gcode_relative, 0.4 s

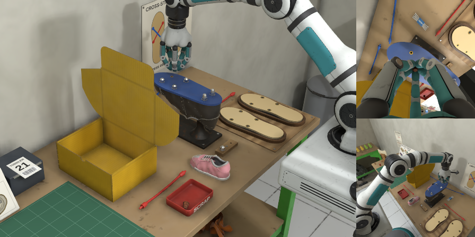R 738 -53 1044, 0 0 -100, -95 32 0, 10, tips 0 -14 146, 11 -5 147, 7 10 146, -8 10 146, -14 -5 147. Base. Camera -311 1224 1906, 52 -65 -55, -77 -64 3

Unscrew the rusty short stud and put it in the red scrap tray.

G91 G1 X-87.1 Y30.6 Z2.1 A0.4 B-0.2 C-3.6 S0.0
M100 (thumb) -1.0 1.2 -1.3
M100 (ring) -1.2 -1.0 -0.6
M100 (little) 1.0 0.3 -0.8
